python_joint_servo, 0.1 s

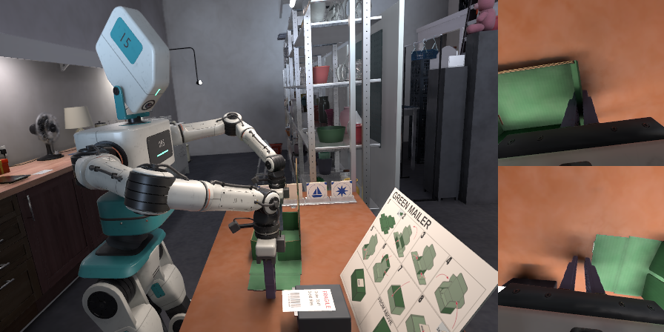R joints 89 43 -109 91 89 -70 50, 492 -246 19, 0 0 -100, 5 100 0, 18. L joints 97 27 -123 83 101 -61 50, 515 169 17, 1 0 -100, 4 100 0, 9. Torso joints 365. Base. Camera 550 -1011 552, -11 97 -23, 99 10 -8
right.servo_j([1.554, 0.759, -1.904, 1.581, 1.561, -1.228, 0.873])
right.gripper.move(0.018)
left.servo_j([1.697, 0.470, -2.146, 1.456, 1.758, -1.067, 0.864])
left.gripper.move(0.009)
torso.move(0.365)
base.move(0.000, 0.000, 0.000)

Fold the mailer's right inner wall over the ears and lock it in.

right.servo_j([1.531, 0.731, -1.903, 1.558, 1.550, -1.212, 0.873])
left.servo_j([1.687, 0.465, -2.147, 1.440, 1.763, -1.069, 0.854])
left.gripper.move(0.000)
